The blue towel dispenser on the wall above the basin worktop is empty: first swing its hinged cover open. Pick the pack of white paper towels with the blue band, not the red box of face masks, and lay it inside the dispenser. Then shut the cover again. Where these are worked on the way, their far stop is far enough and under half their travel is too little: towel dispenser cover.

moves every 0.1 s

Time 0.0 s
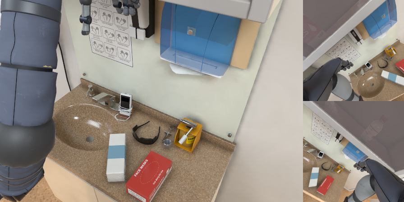C542 R475551376500600500552500586096t515488623i521606624m504606625r487607622l472604602e452567310 L411571424500600500448500414096t515512623i521394624m504394625r487393622l472396602e329560424

hold
Rm500498500
Ri498500500m500481499r500489501l500498501
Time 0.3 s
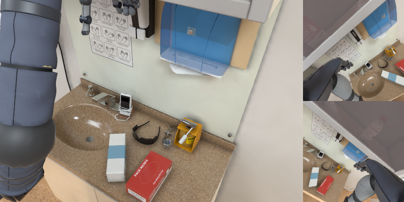C542 R474551376500600500552500586096t515488623i521606624m504606625r487607622l472604602e452567310 L411571424500600500448500414096t515512623i521394624m504394625r487393622l472396602e329560424

Ri496500500m500456485r500458494l502476507
Ri495500500m502446462r502437467l506446496
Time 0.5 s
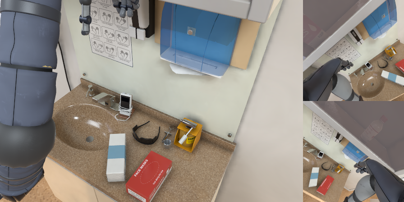C542 R474551376500600500552500586091t515488623i519605624m504582622r487588622l472597606e452567310 L411571424500600500448500414096t515512623i521394624m504394625r487393622l472396602e329560424

Rm502461457r503451448l507440468
Ri498500500m502484470r502479458l505464455
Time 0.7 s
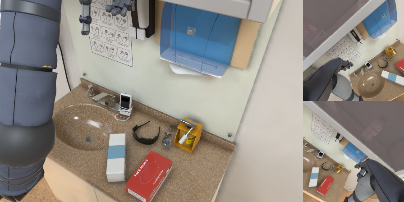C542 R475551376500600500552500586073t515488623i516604624m505547590r489542589l477548596e452567310 L411571424500600500448500414096t515512623i521394624m504394625r487393622l472396602e329560424

Rl501490466
Rm500499494
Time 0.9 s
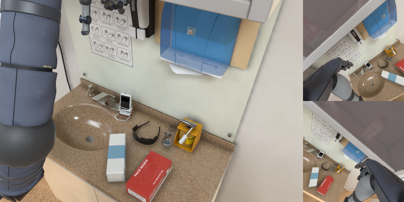C542 R474551376500600500552500586072t515488623i515605624m506544578r490539571l479538566e452567310 L411571424500600500448500414096t515512623i521394624m504394625r487393622l472396602e329560424

Rt500501500i500499500m500500496r500501495l500501494
R502502500500501498500t500509501i500491501
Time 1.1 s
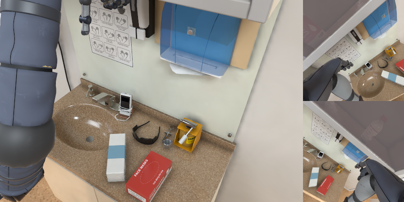C542 R474551376500600500552500586071t515488623i515605624m506544575r490540569l478538562e452567310 L411571424500600500448500414096t515512623i521394624m504394625r487393622l472396602e329560424

R506506499501503495500t500514501i500488501
R512512498502506489500t500515501i500485501
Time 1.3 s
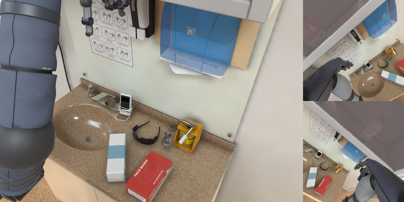C542 R476553376503600500554498584059t515497624i515596625m506544575r490540566l478539560e452568308 L411571424500600500448500414096t515512623i521394624m504394625r487393622l472396602e329560424

R519520497503509483500t500513500i500486500
R524525497503511479500t500513500i500487500
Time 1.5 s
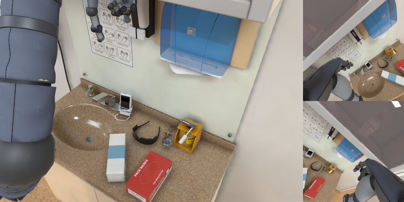C542 R480557376516599502558489580045t515505624i515587625m506544575r490540566l478539560e453571302 L411571424500600500448500414096t515512623i521394624m504394625r487393622l472396602e329560424

R526526497504512477500t500513500i500488500
R528528497504511476500t500512500i500488500
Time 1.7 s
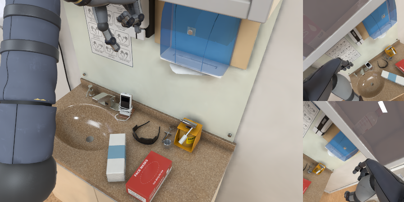C542 R487562375533594503563476574033t515513624i515579625m506544575r490540566l478539560e455575295 L411571424500600500448500414096t515512623i521394624m504394625r487393622l472396602e329560424

R530531497504510476500t500510500i500493500
R532534497504509475500t500507500i500495500
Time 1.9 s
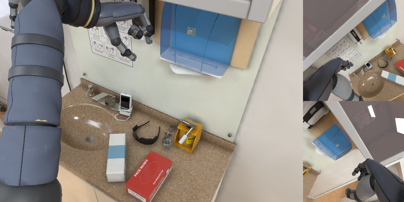C542 R494569374550587502562462568023t515520624i516573625m506544574r490540566l478539560e457581290 L411571424500600500448500414096t515512623i521394624m504394625r487393622l472396602e329560424

R535535497505507475500t500502500i500497500
R536536496505504475500t500499500i500499500
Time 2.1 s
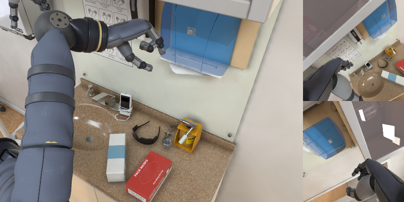C542 R503576374566575503557448563019t515523624i516571625m506544574r490540566l478539560e462590285 L411571424500600500448500414096t515512623i521394624m504394625r487393622l472396602e329560424

R537537496505501475500t500507498i500492498m500500499r500500499l500500499
R531531497505499480500t500504499i500497499r500500499l501500500
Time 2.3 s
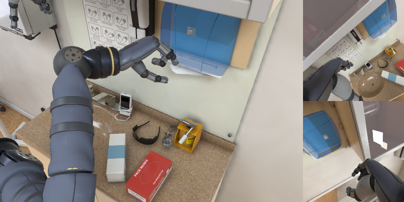C542 R511584373579562505547435560017t515524624i516569625m506544574r490540566l478539559e470604283 L411571424500600500448500414096t515512623i521394624m504394625r487393622l472396602e329560424

R519520501503497487500t501510498i501491498m500500498r500500498l501500498
R511511503501497491500t500497501i499504501m500500501r500500501l500500501e515539504
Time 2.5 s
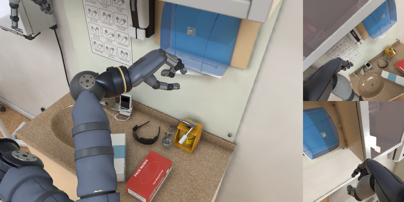C542 R516589373584553510538429559011t515528623i516565624m506544573r490540565l479539559e477619285 L412571424500600500448500414096t515512623i521394624m504394625r487393622l472396602e329560424

R507508503501497492500t500502500i500498500m500500501r500501500l500501500
R506508501501497492500t499495501i499505501r500500501l500500501
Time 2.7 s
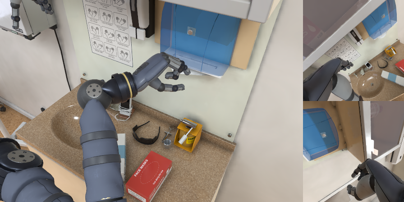C542 R519590375587548512532426559012t515528624i516567625m506543574r490540566l479539559e477623283 L412572424500600500448500414096t515512623i521394624m504394625r487393622l472396602e329560424

R508510499501497493500
R511511500502496493500e479493480
